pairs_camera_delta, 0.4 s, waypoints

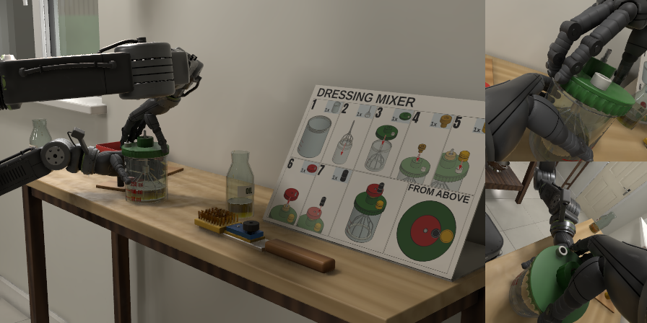R -218 -31 1447, 0 98 21, -88 -10 46, 81, tips 13 -17 101, 18 93 102, 3 93 104, -10 90 103, -24 86 87. L -219 29 1467, 76 47 -45, -61 28 -74, 81, tips 13 12 103, 18 -92 102, 3 -88 105, -10 -86 102, -23 -82 88. Base. Camera 394, 1 -98 -21

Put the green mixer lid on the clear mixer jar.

R: position x=+0 y=+7 z=+1 thumb thumb_x=-4 thumb_y=+17 thumb_z=+3 index index_x=-2 index_y=-16 index_z=+4 middle middle_x=+1 middle_y=-10 middle_z=+2 ring ring_x=+1 ring_y=-10 ring_z=+2 | L: position x=+0 y=+2 z=-1 rotation rx=+0.1 ry=+0.0 rz=+0.2 grip=-6 thumb thumb_x=-4 thumb_y=-39 thumb_z=+3 index index_x=+0 index_y=+18 index_z=+5 middle middle_x=+1 middle_y=+20 middle_z=+0 ring ring_x=+0 ring_y=+7 ring_z=+1 little little_x=+0 little_y=+0 little_z=+0 | base forward=+0 left=+0 turn_left=+0.0
